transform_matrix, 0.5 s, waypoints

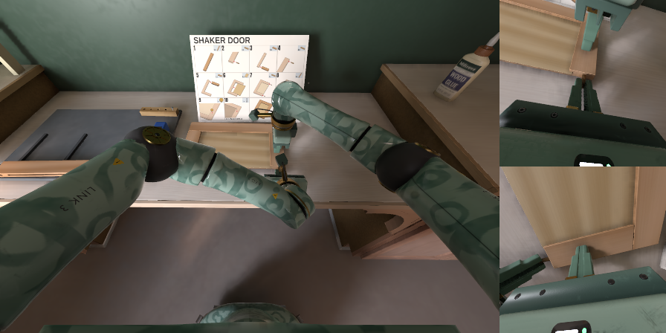R 618 -94 794, 9 0 -100, 100 -3 9, 0. L 525 -96 779, 82 -2 -57, -3 -100 -1, 6. Base. Head 0 53. Camera 179 0 1270, 61 0 -80, 0 -100 0
right matrix: 0.032 0.996 0.087 0.618 0.999 -0.033 0.003 -0.094 0.005 0.087 -0.996 0.794; gripper: 0.000
left matrix: 0.570 -0.031 0.821 0.525 -0.023 -0.999 -0.022 -0.096 0.821 -0.007 -0.570 0.779; gripper: 0.006
base: 0.000 0.000 0.000
head: 0.000 0.922

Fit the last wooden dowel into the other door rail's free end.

right matrix: 0.034 0.996 0.087 0.618 0.999 -0.034 0.003 -0.094 0.006 0.086 -0.996 0.785
left matrix: 0.569 -0.019 0.822 0.533 -0.014 -1.000 -0.014 -0.096 0.822 -0.003 -0.569 0.780; gripper: 0.001
head: -0.001 0.922
